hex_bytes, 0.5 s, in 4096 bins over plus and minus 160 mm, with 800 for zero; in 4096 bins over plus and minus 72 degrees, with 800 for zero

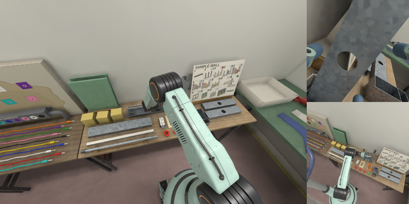R 192 601 557, 91 7 41, 41 0 -91, 104, tips 0 -60 147, 52 30 146, -52 30 147. Base. Head -12 50. Camera 759, 0 77 64, 100 0 0

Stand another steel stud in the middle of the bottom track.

7FD7FB72E8638007FA44A800800800800800800800800800800800800800800
